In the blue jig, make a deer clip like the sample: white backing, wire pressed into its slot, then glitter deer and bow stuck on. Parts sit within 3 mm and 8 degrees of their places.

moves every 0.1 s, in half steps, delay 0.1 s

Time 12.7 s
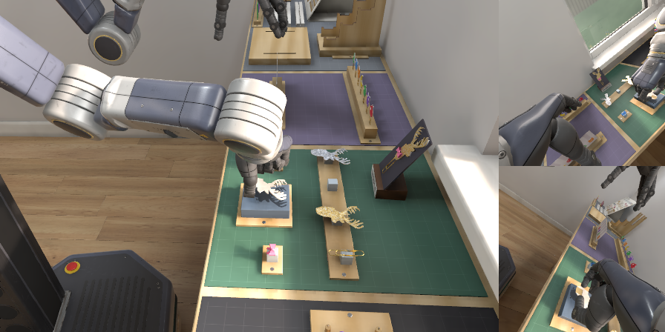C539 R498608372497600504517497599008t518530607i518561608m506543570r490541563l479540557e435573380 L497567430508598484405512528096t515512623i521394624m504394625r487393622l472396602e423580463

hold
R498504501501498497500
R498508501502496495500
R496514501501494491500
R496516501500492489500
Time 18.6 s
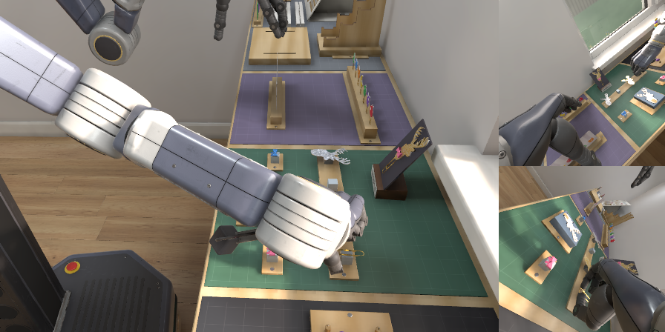C539 R527615340536593500510496599001t517534606i519557608m506543574r490540566l479539560e451565359 L497567430508598484405512528096t515512623i521394624m504394625r487393622l472396602e423580463

Rt500499500i500499500
Rt500500499i500498498m500500499r500500499l500500499
Rm500500497r500500497l500500498
R498490501t500503499i500497499l501500497
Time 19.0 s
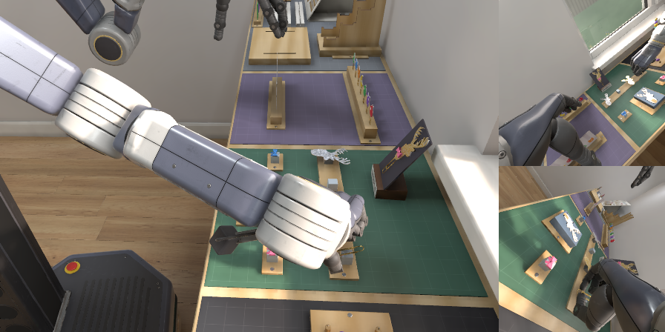C539 R527615340536593500510496599000t517534607i519555608m506543574r490540566l478539560e451565359 L497567430508598484405512528096t515512623i521394624m504394625r487393622l472396602e423580463

R496478501m500500497r500500497
R490464508498500501500l500501498
R479458517
R458470536500500504500
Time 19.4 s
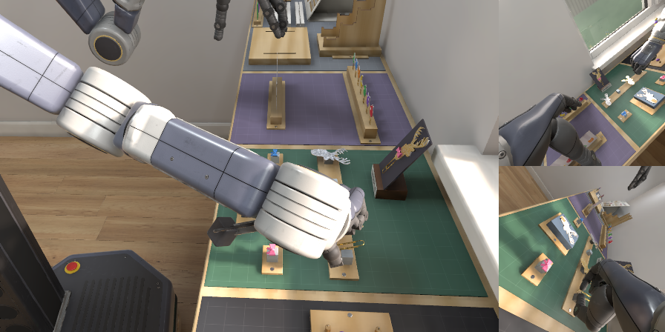C539 R526609341535594500510496599000t517534607i519555609m506543570r490540562l479540556e450566362 L497567430508598484405512528096t515512623i521394624m504394625r487393622l472396602e423580463

R440486551502498510500e468522545
R428496562501496515500e460524547
R421498567502496516500e451528545
R420500570502496516500e447528540
